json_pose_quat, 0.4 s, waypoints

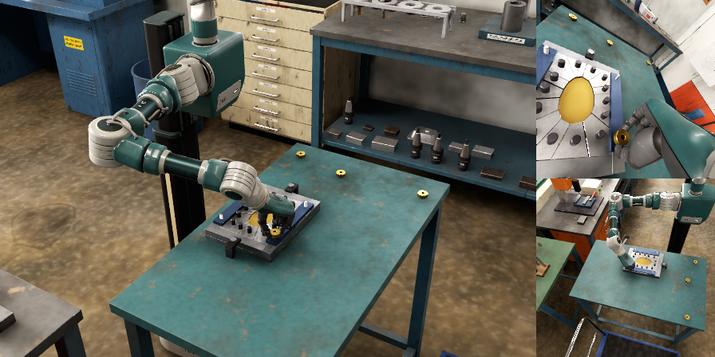R 458 -350 59, -1 0 -100, 50 87 -1, 11, tips 15 29 124, 15 64 125, 6 45 63, -10 43 56, -22 42 51. Base. Camera 1050 -1426 993, -42 74 -53, 88 48 -3
{"arm": {"position": [0.458, -0.350, 0.059], "rotation": [0.006, -0.260, -0.966, 0.001], "gripper": 0.011, "thumb": [0.015, 0.029, 0.124], "index": [0.015, 0.064, 0.125], "middle": [0.006, 0.045, 0.063], "ring": [-0.010, 0.043, 0.056], "little": [-0.022, 0.042, 0.051]}, "base": [0.000, 0.000, 0.000]}

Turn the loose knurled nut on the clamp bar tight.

{"arm": {"position": [0.457, -0.349, 0.059], "rotation": [0.001, -0.429, -0.903, -0.003], "gripper": 0.000, "thumb": [0.018, 0.044, 0.120], "index": [0.018, 0.047, 0.119]}}
